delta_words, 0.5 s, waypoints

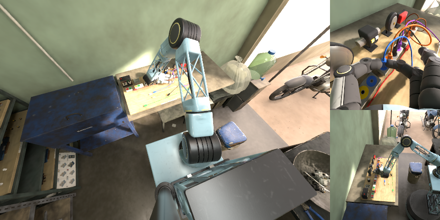R 6 787 879, 49 50 71, 84 -5 -54, 5, tips 0 -19 157, 30 92 177, 0 10 160, -30 92 177. Camera 849, 0 86 51, 100 0 0

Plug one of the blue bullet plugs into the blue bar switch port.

R down 13 tipaway 0 close 5t500515492i500502500m500475483r500502500
